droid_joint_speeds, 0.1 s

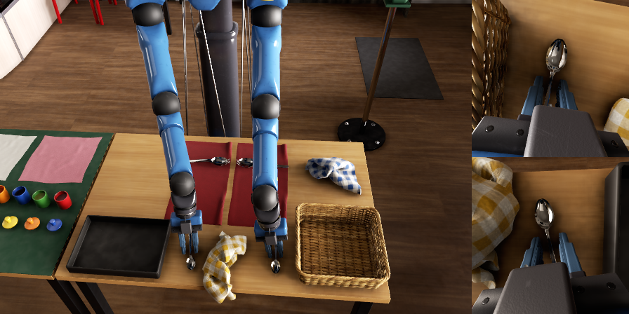R joints -20 55 31 -5 -59 11, 775 14 18, 45 8 -89, 18 -98 0, 28. L joints 3 60 24 -10 -72 1, 766 285 18, 19 17 -97, 4 -98 -17, 23. Torso joints 571. Base. Camera 1457 268 1156, -69 -9 -72, -10 99 -3

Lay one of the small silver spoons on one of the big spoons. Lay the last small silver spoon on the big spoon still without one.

[0.00, 0.01, -0.02, 0.00, 0.01, 0.00, 1.00, 0.00, 0.07, -0.19, -0.01, 0.12, 0.02, 1.00, 0.000, 0.000, 0.000, 0.00]
